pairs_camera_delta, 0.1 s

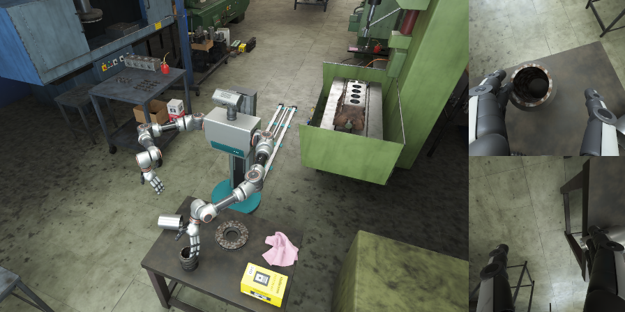R -528 195 1748, 1 76 65, 89 29 -36, 126, tips 0 -75 145, 23 74 147, 0 74 147, -23 74 147. L -263 486 1476, -34 92 19, -73 -39 56, 120, tips 0 74 145, 23 -73 146, 0 -64 149, -23 -74 147. Base. Camera 1453, -1 -76 -64

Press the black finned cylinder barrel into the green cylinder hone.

R: position x=+1 y=-1 z=+0 rotation rx=-0.1 ry=-0.1 rz=+0.1 | L: position x=+18 y=-18 z=-20 rotation rx=+2.0 ry=-1.6 rz=+1.9 grip=+6 thumb thumb_x=+0 thumb_y=+2 thumb_z=+0 index index_x=+0 index_y=+0 index_z=+0 middle middle_x=+0 middle_y=-42 middle_z=-23 ring ring_x=+0 ring_y=+34 ring_z=+9 | base forward=+0 left=+0 turn_left=+0.0
